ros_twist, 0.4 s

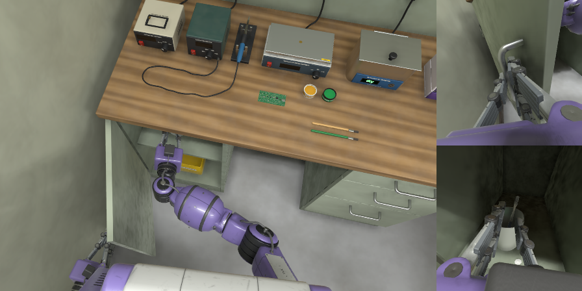R 704 279 183, 96 17 -20, 14 -98 -16, 26. L 303 374 182, 96 -4 -26, -4 -100 -1, 9. Camera 248 15 1244, 37 8 -93, 22 -98 0

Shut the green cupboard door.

right_twist: {linear: {x: -0.105, y: 0.014, z: -0.002}, angular: {x: 0.01, y: -0.05, z: -0.01}}
right_gripper: {position: 0.026}
left_twist: {linear: {x: 0.000, y: 0.000, z: 0.000}, angular: {x: 0.00, y: 0.00, z: 0.00}}
left_gripper: {position: 0.000}
